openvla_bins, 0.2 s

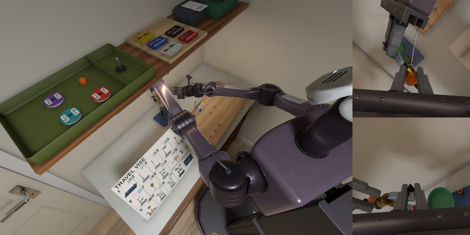R -53 -159 1065, -87 -2 50, 50 -3 87, 12. L -96 -143 995, 25 57 79, 0 81 -58, 21. Base. Camera 988, -5 -58 -81

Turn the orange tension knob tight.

128 128 128 128 128 128 1 128 128 128 128 130 130 1 128 128 128
